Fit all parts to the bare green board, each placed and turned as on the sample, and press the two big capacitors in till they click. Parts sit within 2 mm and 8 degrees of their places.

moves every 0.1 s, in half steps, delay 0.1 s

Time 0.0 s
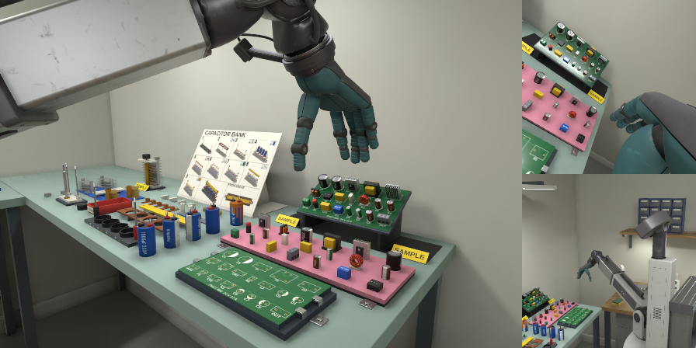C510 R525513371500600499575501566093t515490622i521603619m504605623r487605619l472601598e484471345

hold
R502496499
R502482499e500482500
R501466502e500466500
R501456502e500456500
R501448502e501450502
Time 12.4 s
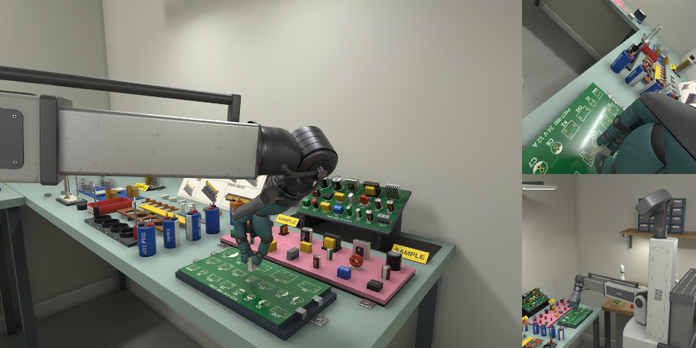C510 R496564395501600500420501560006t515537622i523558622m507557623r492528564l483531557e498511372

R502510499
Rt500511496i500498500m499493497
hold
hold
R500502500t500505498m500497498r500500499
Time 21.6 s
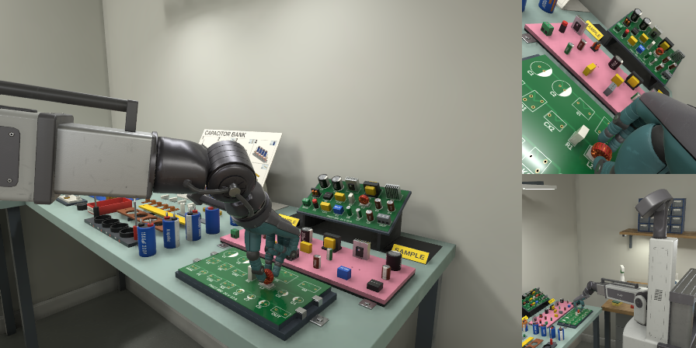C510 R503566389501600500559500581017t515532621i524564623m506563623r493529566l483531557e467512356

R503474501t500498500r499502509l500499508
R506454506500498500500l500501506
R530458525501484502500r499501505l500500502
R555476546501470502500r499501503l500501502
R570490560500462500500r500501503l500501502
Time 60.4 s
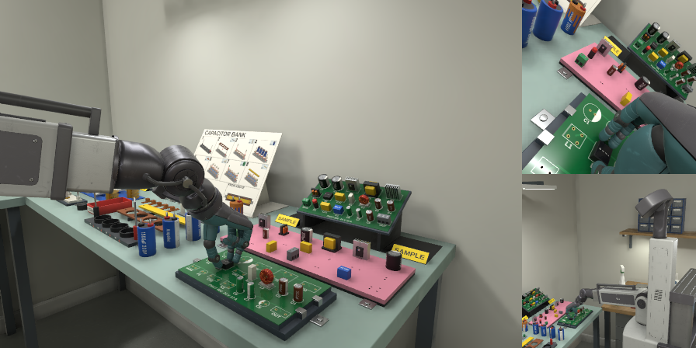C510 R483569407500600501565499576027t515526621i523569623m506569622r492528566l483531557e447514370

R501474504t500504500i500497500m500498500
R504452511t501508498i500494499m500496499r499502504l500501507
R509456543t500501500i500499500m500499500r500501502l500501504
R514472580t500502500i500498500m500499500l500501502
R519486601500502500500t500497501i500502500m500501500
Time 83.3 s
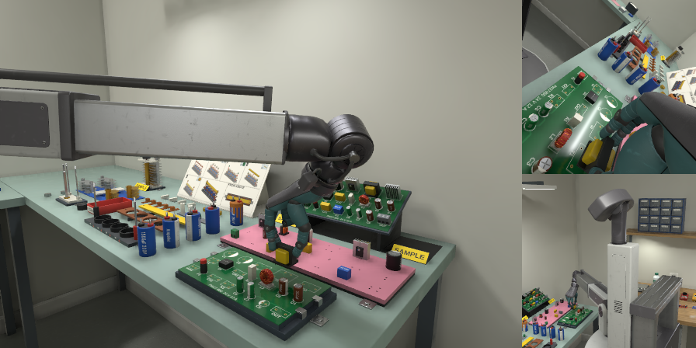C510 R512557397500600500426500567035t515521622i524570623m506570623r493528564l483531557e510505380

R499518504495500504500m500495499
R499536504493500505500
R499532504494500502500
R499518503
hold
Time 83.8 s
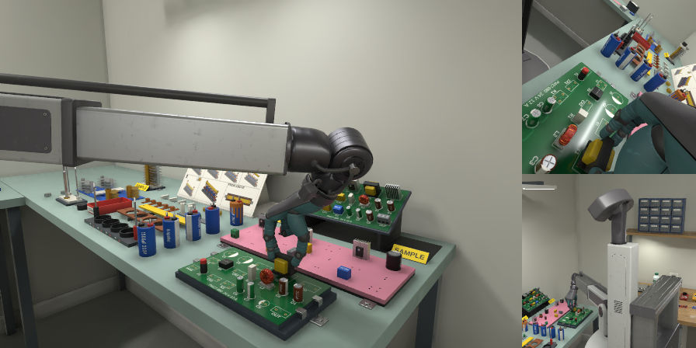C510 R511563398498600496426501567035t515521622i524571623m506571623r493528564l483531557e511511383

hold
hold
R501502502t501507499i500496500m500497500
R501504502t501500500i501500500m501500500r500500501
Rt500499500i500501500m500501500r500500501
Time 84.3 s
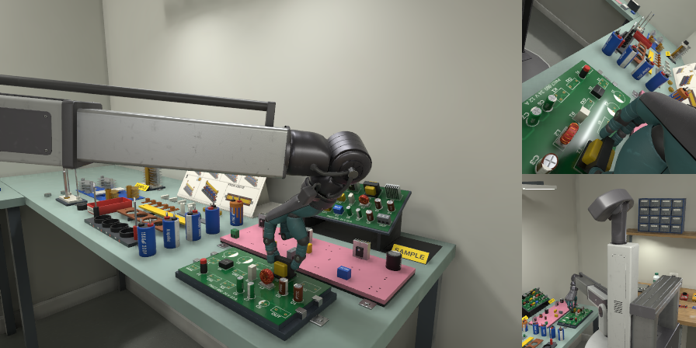C510 R511564398498600496426501567036t515520622i524571624m506571623r493528565l483531557e511511383

Rr500500499
Rt499500500i499501500m500501500r500500499
Rt500499500i499501500m500502500
Rt500495500i500505500m500505500r499500500l500500501
Rt500494500i500508500m500507500r499501505l500499504
Rt500496500i500506500r499501506l499500508
Rt500500499l500500506
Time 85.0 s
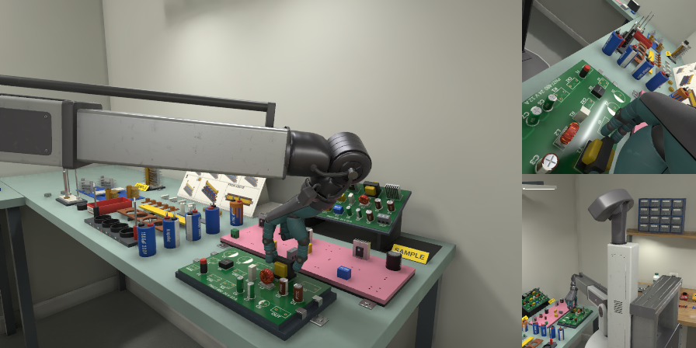C510 R511565398498600496426501567049t515514622i524578624m506578623r492529568l483530559e511511383

R502496499t500502500i500505500m500497500r499502508l499502510
R503476501t500505500i500501499m500493499l500502508
R503456508t500508500i500496499m500490499
R510460539502500499500t500510500i500493500m500495500
R521474571504500499500t500508500i500492500m500496500
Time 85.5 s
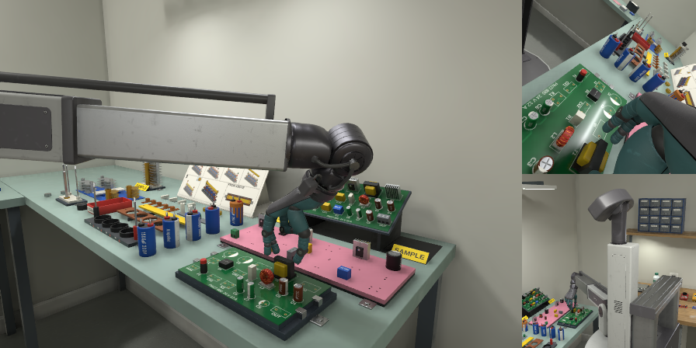C510 R512558399498600496426501567040t515520622i524579623m506571622r491531578l482532570e512505385

R528490590504500499500t500502500i500491500m500497500
R529502592504500499500t500502500i500494500
R519520565t500500499i500498500m501500500
R511532536t500506498i500497499m500497499r500500498l501500499
R504524516502500499500t500501500i500498500m500499500r500500499l500501501
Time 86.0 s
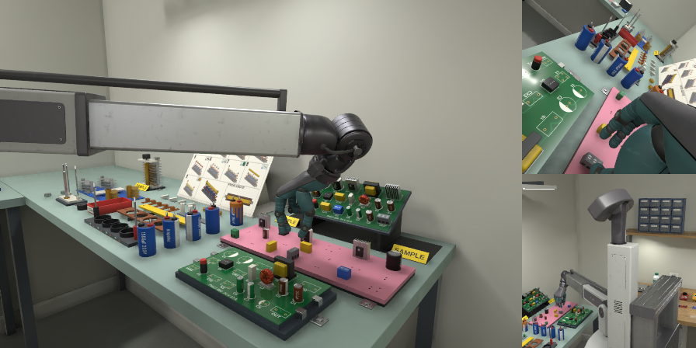C510 R518560421499600499426500567027t515527621i524569623m506568622r491531578l482532570e518508401

Rt500501500i500497500l500501500
Rt501504500i500496500m500498500r500499497l501500499
Rt500500501i500501500m500501501r501500500l501500501
R500504500i500502500r500500501
R502520499i500502500m500502500r500500501
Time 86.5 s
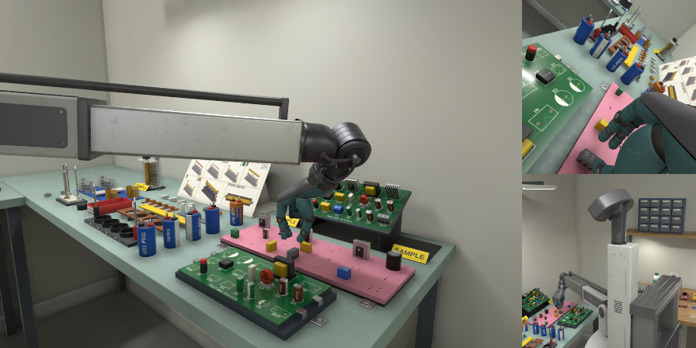C510 R518561421499600499426500567023t515529622i524567623m506567623r492531577l482532570e517509401

R502536499
R500538500
R500530500
R500516500
hold
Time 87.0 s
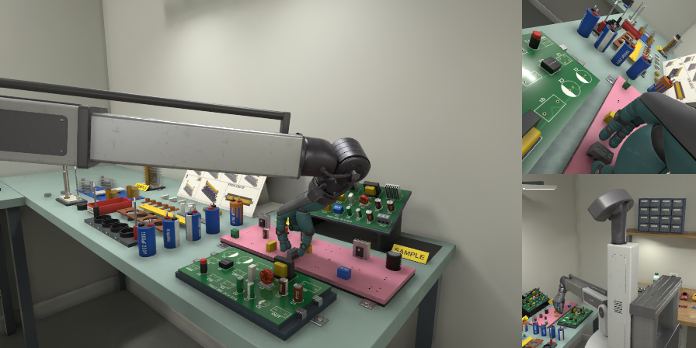C510 R518569421499600499426500567025t515528622i524568623m506568623r491531579l482532570e518516401

hold
Rt500502500i500499500m500499500
Rt500506500i500496500m500496500
hold
Rt500505500i500496500m500496500
Rt500504500i500495499m500496500
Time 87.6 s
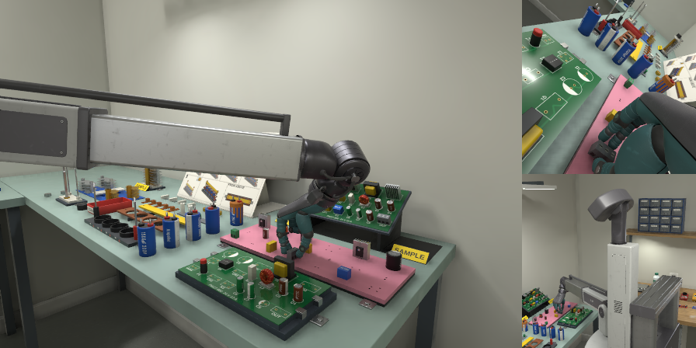C510 R518569421499600499426500567015t515533622i524564623m506564623r491531579l482532570e517516401

Rm500496500
Rt500502499i500499500m500499500r500500499
Rt501506497i499499500m500499499r500499497l500500498
Rt501511495i499496499m500497498r500499496l501499496
Rt501510496i499495499m500495498r500499496l502499496
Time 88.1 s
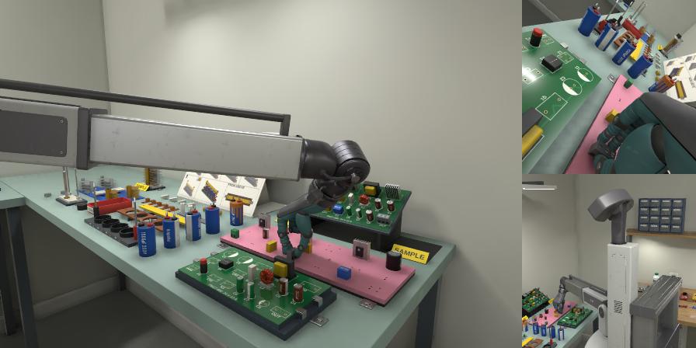C510 R518569421499600499426500567009t516537621i523562623m506562622r491531576l482531568e518516401

Ri499494498m500494498r500499496l502500496
R501502502r500499496l502500496
R501504502r500499496l501499496
Rr500499496l501499496
R500502500m500496498r500499496l500500497
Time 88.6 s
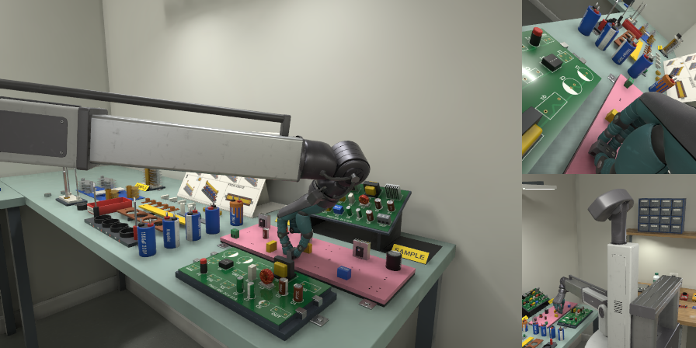C510 R518570421499600499426500567009t515537621i523561622m506561622r492529572l484530562e518516401

Ri500495499r500499496l500500498
Rr500499496l500500498
R500498500r500500496l500501498
R500484500
R500466500502502499500
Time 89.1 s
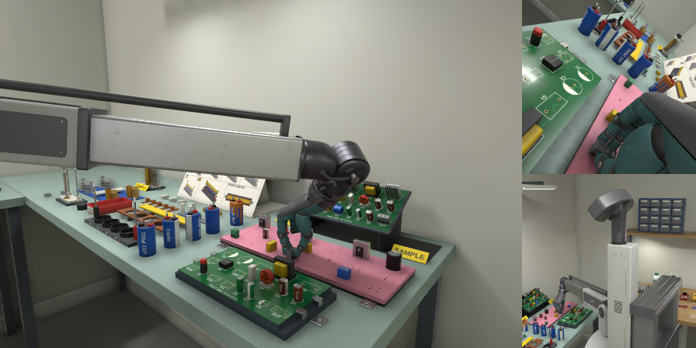C510 R518568421499600499426500567009t515537621i524561622m507561622r492528566l483531557e517515401

R499442492502508499500r500500497l501500500
R497428480500518500500
R492450454498540501500
R488482430500562500500
R485498416500572500500
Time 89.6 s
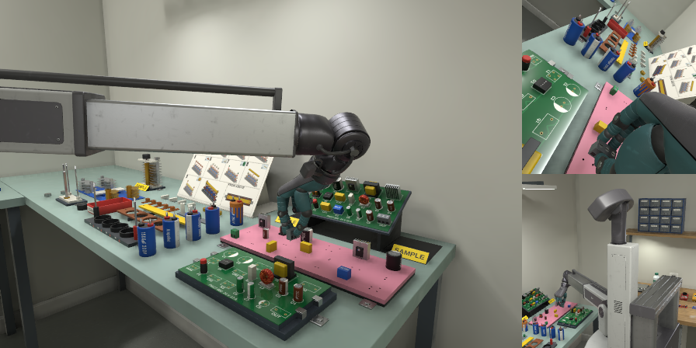C510 R517556413500600499443500582009t515537621i524561622m507561622r492528565l483531556e509504387

R485500416500572500500
R485500418500572500500
R485500418500572500500
R485500416500570500500
R485500416497570499500
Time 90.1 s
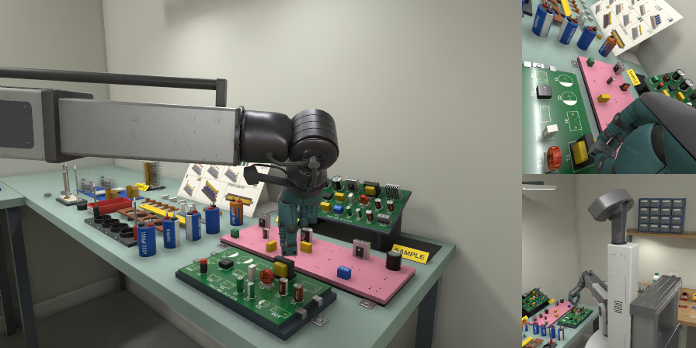C510 R513556390499600500510500600009t515537621i524561622m507561622r492528565l483531556e487504361

R485500418497572499500t501508498
R485504423498568501500
R487520441498552501500
R493534462497534499500
R498524484497516499500
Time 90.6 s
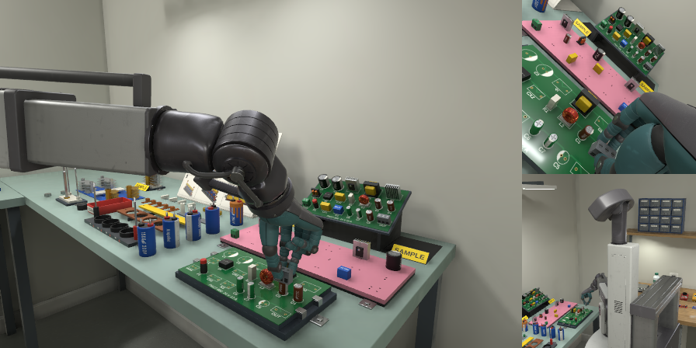C510 R509560369499600500565500576009t515536622i524560622m507561622r492528565l483531556e470507350

R501508497
hold
hold
hold
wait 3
R501502504
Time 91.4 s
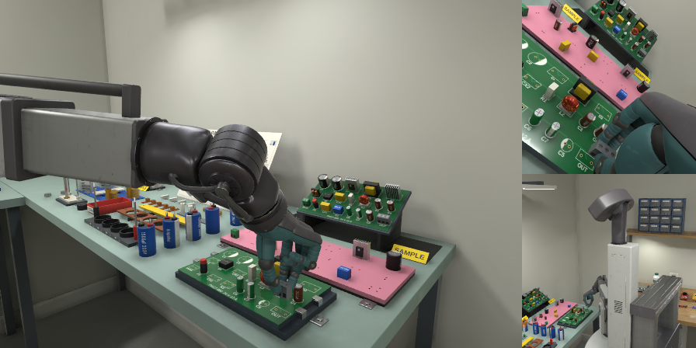C510 R509561368499600499567501575009t515536622i524560622m507561622r492528565l483531556e469507350

hold
R501500502
hold
R501510502502502499500
R499528503504502499500
R498532501504502501500
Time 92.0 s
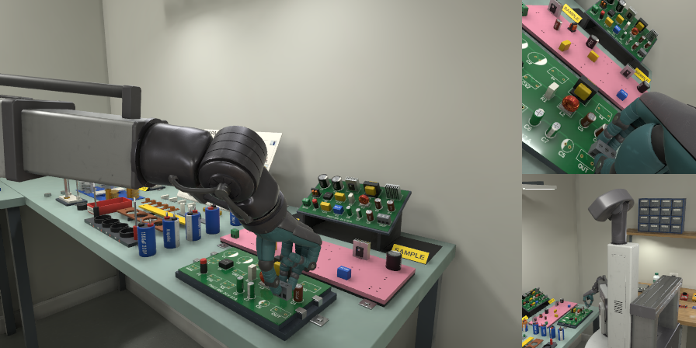C510 R508563369500600501567500574009t515536622i524560622m507561622r492528565l483531556e469510350

R500524500
R501514502
hold
hold
hold
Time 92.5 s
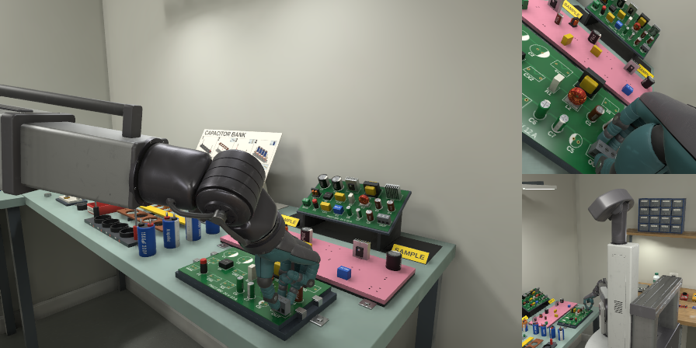C510 R508567369499600502568499574009t515536622i524560622m507561622r492528565l483531556e468513349

R501502502t500505498i499497499m499498499r500500499
R501506502t501500500i500501500m500500501r500500501l500500501
Rt500499500m500501500r499500500l499500500
Rr500500499l500500499
Rt500499500i500501500m500501499r500500499l501500500
Rt500499500m500501500l501500500
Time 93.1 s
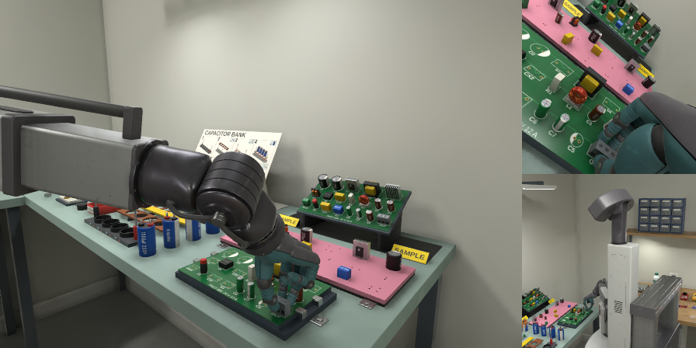C510 R508568369499600502568499574013t516535622i524562622m507563622r492528565l483531556e468514349

Rt500497500i500503500m500503500
Rt500496500r500500502l500500502
R503496501r500501506l500500505
R506472504t500494500i500505500m500504500l499501510
R514450514m500504501l499500506
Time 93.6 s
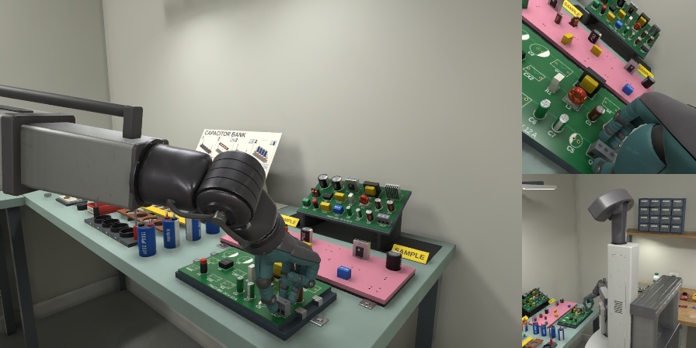C510 R509565369499600502568499574021t515530622i524566622m507566622r492529570l483531561e469512349

R540456541i500503501r499501503
R567476567r499501503l500500505
R582492581497498499500
R585500582r500501503
R585500584r500501503l500501502
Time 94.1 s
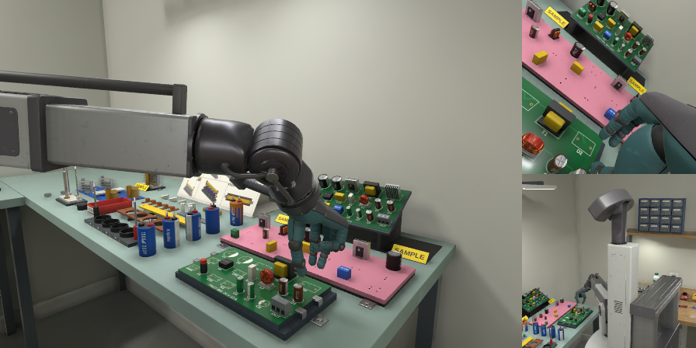C510 R526559386499600500567500574027t515527622i524569623m507569623r491531575l482531568e486506364

R580502582500500500500l500501502
R564512566l500501502
R546520545r500500501
R523514522
R507506508
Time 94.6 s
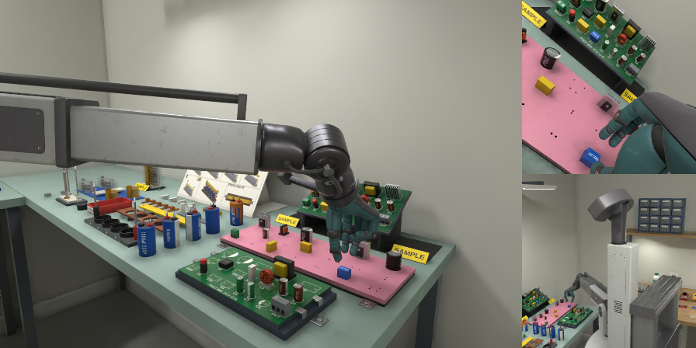C510 R541562400499600500567501574027t515527622i524569623m507569623r491531578l482532570e501509376

hold
hold
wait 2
R500500500
R499500498
hold
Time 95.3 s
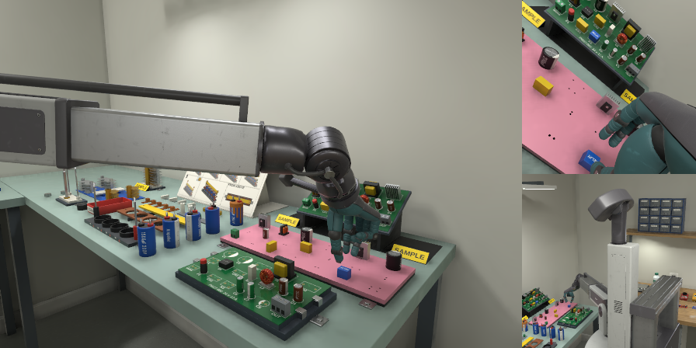C510 R541562400499600500567500574027t515527622i524569623m507569623r491531578l482532570e501509376

hold
hold
R501520502
R500538500
R500538500
R501530502
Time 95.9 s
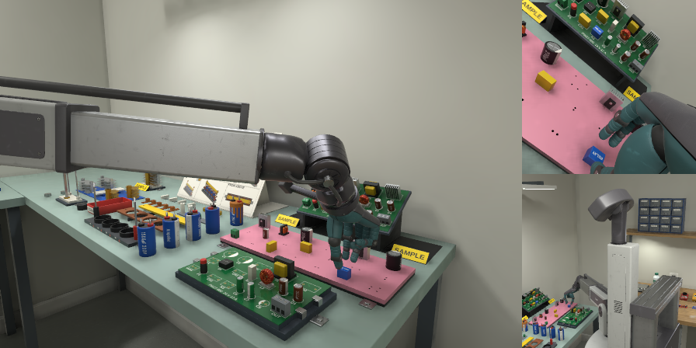C510 R541567400499600501567500574027t515527622i524569623m507569623r491531578l482532570e501514376

R501518502
hold
hold
Rt500503500i500494499m500496500
Rt500504500i500492499m500495500
Rt500504500m500495500
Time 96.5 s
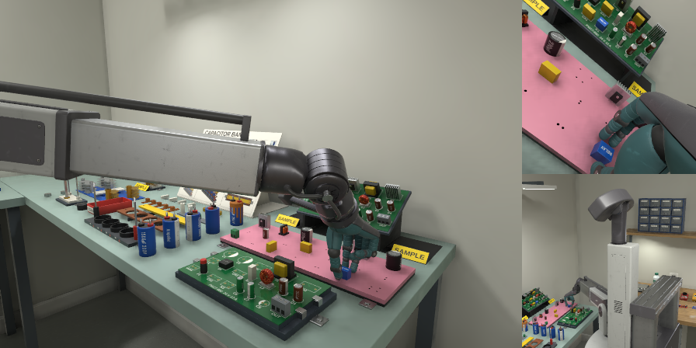C510 R541570400499600501567500574023t515528622i524566623m507567623r491531578l482532570e501516376

Rt500504500m500495500
Rt499504500
Rt499501500i500501500m500499500
Rt500503499i499500500m500498499r500500499l501500500
Rt501507497i499498500m499495498r500499496l501500497
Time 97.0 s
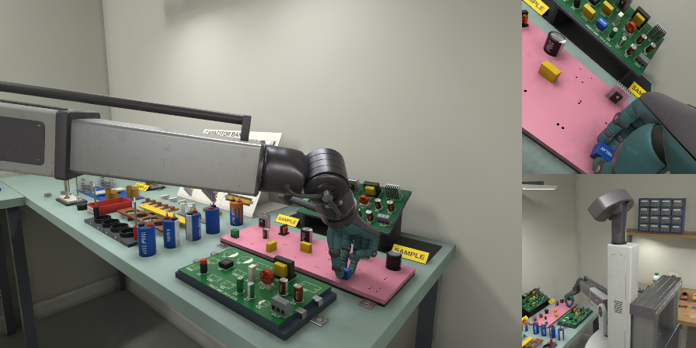C510 R541570400499600500567500574015t515532622i524562622m507562623r491531578l482532570e501516376

Rt501510496i499496499m499494497l502499496
Rt501509497i499495499r500499496
Ri499494499m500493498r500499496l502500496
R500502500t501509497m500494498r500499496l501500496
R500504500r500499496l501499496
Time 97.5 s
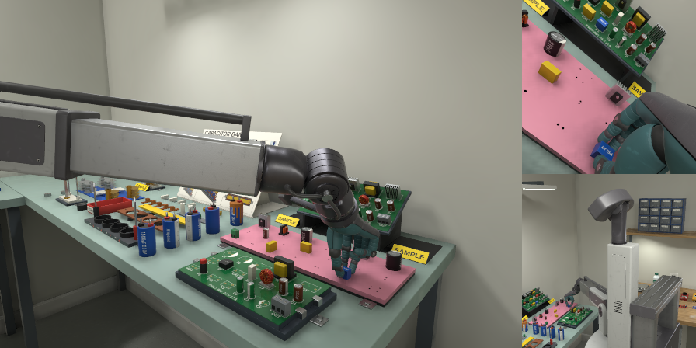C510 R541570400499600501567500574012t515534621i523561623m506561623r492530573l483531564e501516376

Rr500499496l501499496
Rr500499496l501500496
Rr500499496
Rr500499496
R501494502r500500496l500500499
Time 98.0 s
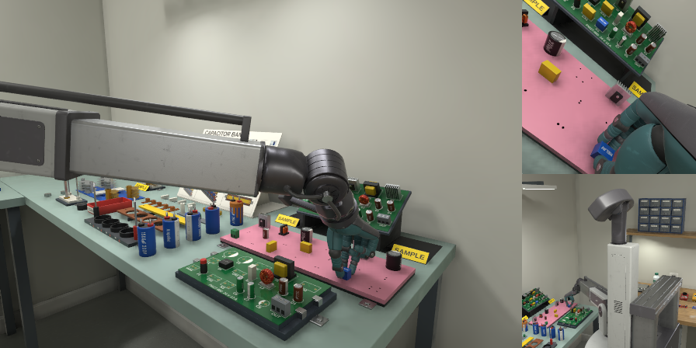C510 R541571400499600501567500574012t515534621i523561623m506560623r492528567l484531558e501517376

R501478502
R498454501497504499500
R493432498498510501500
R480436499500530500500
R462466495500560500500
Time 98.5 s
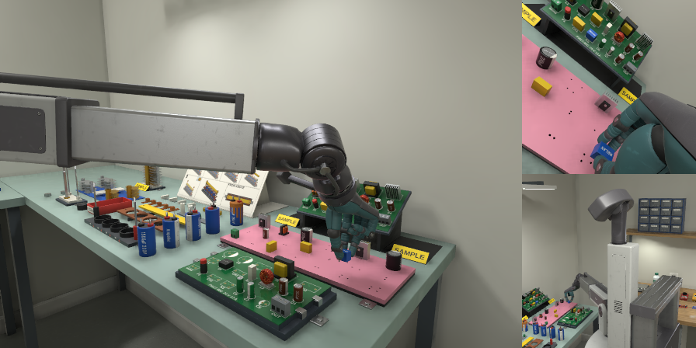C510 R539558400499600500575501566012t515534621i523561623m506560623r492528566l483531557e496505378

R450490492500580500500
R448500491500584500500
R448502491500586500500
R449502493498586501500
R449500493498586501500t500509497r500501497
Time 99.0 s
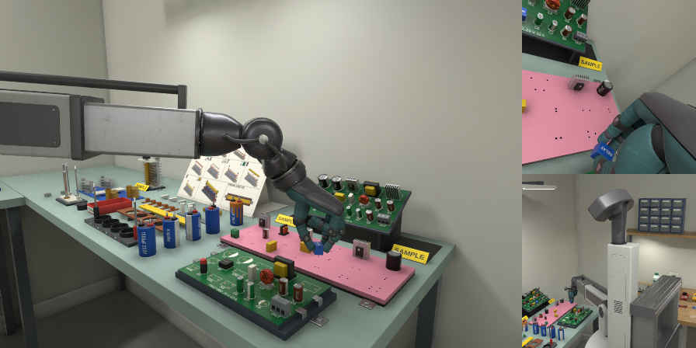C510 R525557397499600501600501493012t515534621i523561622m506560623r492528566l483531557e473504391

R450502490498586501500
R450502490498586501500
R450502490498586501500
R450502490499586503500
R448502491499586503500
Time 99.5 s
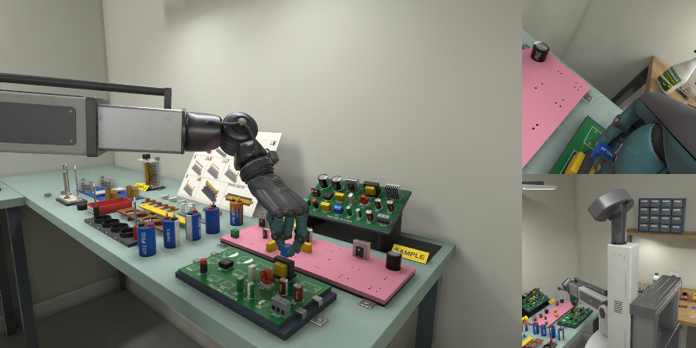C510 R510556394501600501563500422012t515534621i523560622m506560623r492529564l483531557e466504406

R448502491499588503500
R450502490499588504500
R450502490499586504500
R448502491499586504500
R447502489499586504500
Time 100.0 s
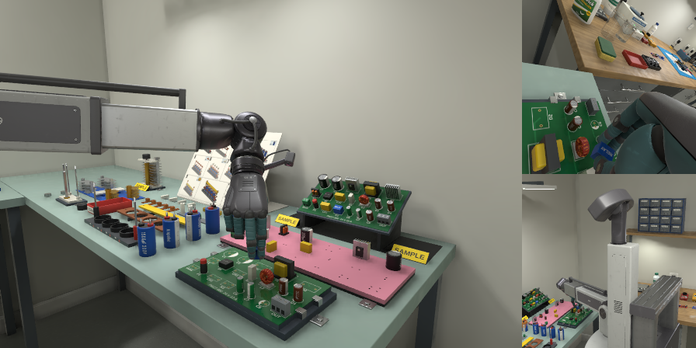C510 R496556391501600501485501401012t515534621i523560622m506560623r492529564l483531557e472504411

R449502489499586504500
R459512491501574504500
R471530496503552503500
R484532497503528501500
R496516499503512501500
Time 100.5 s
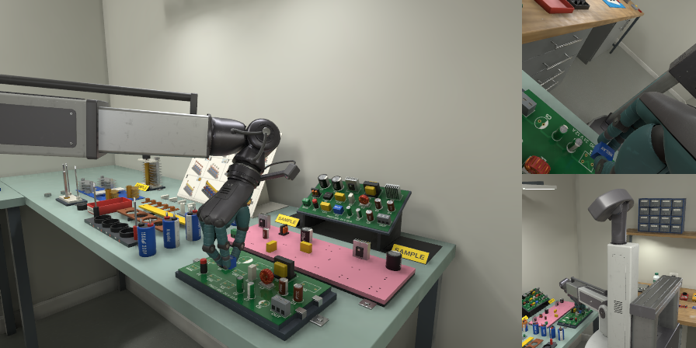C510 R486561389502600501434502425012t515534621i523560622m506560623r492529564l483531557e477508406

hold
hold
R501518502494498502500
R501534504488496502500
R501530504
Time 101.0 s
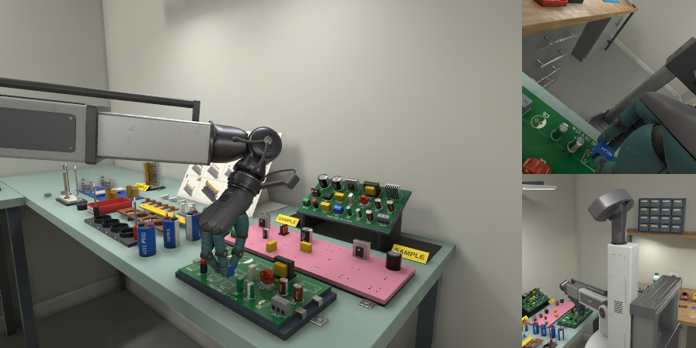C510 R485565389500600497434498425012t515534621i523560622m506560623r492529564l483531557e477512407

R501518502497498499500
R500508500
hold
hold
R503504501t500507498i500497499m500496498
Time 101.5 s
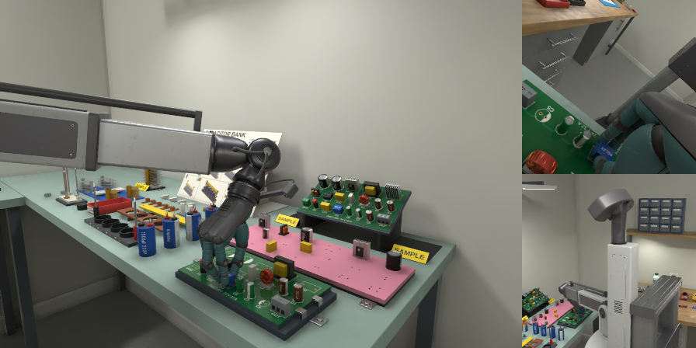C510 R485568389501600496435498424012t515534621i523560622m506560623r492529564l483531557e477514408

Rt500502500i500499500m500499500r500500499l500501500
R500504500t500499500i500501500m500501500r500501500l500501500
R500502500r499500500l500499500
Ri500501500r500499500l500499500
Rt500499500i500501500m500501500r500499500
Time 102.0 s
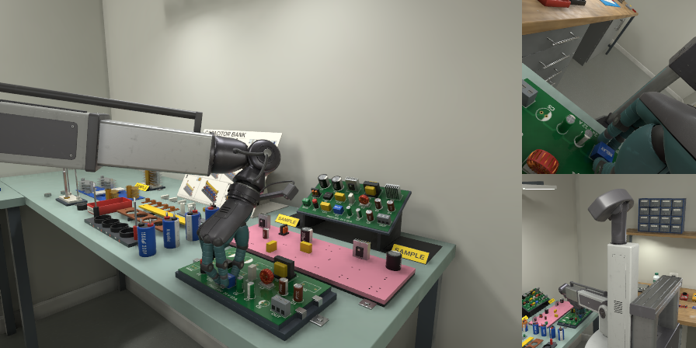C510 R485568389501600496435498424015t515532621i523562623m506562623r492529565l483530556e477515408

Rt500497500i500503500m500503500
Rt500496500i500504500m500504500
Ri500504500m500504500r500500503l500500502
R501494504i500503500m500503500l500501508
R505470513502498499500r499502509l500501507
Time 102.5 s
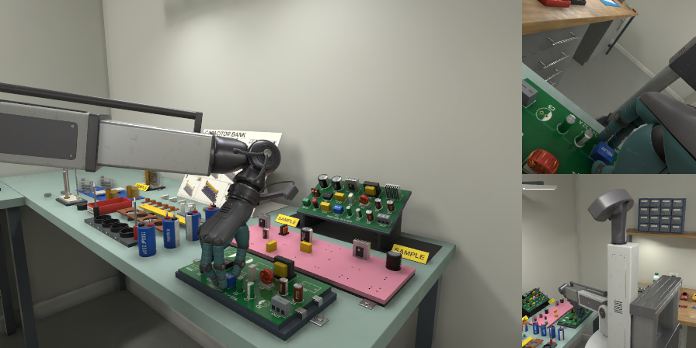C510 R486567390501600496435498424024t515528621i523567623m506567623r492528568l482531561e477515408

R508450529502494499500l500501509
R519462563502486499500r499501504l500501506
R529484598502478499500r500501503l500502504
R534496613501474502500r500501503l500501502
R536500617499472503500l500501504
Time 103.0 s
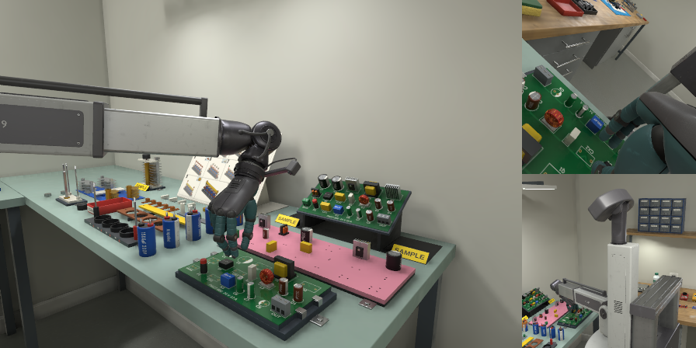C510 R491560409501600498447499415024t515528621i523567623m506567623r492531576l482532568e479508426

R534502618501472502500
R533502616503472501500r500500501l500500502
R535500615503474501500
R534500613503474501500
R529502598503476501500
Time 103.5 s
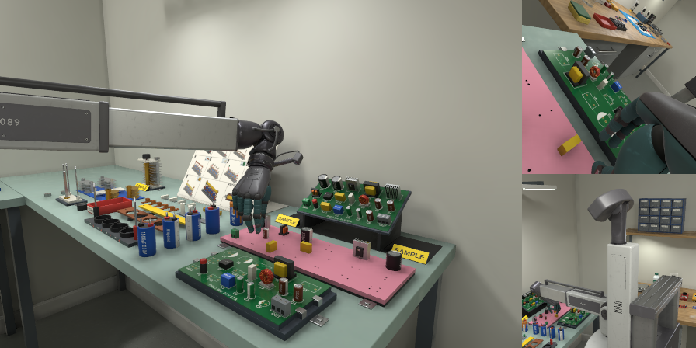C510 R500560441500600498471498404024t515528621i523567623m506567623r492531578l482532570e484508457

R523500575503482501500
R512500540
R504500511502498499500
hold
hold
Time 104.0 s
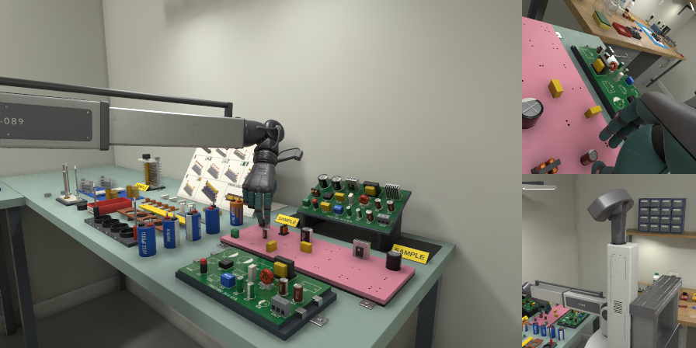C510 R503560452499600499479499402024t515528621i523567623m506567623r492531579l482532570e486508466

hold
hold
R502500499
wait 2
R501518497
R501536497
R502538499
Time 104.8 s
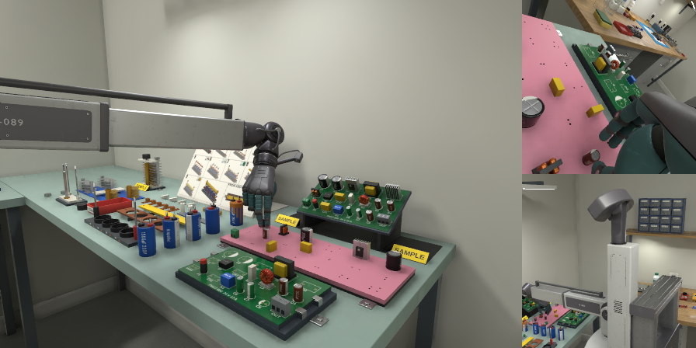C510 R503564451499600499479499402024t515528621i523567623m506567623r492531579l482532570e486511466

R502530499
R502516499
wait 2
R500500500t500502500i501498500m500497500
Rt500504500i501496500m500495500
hold
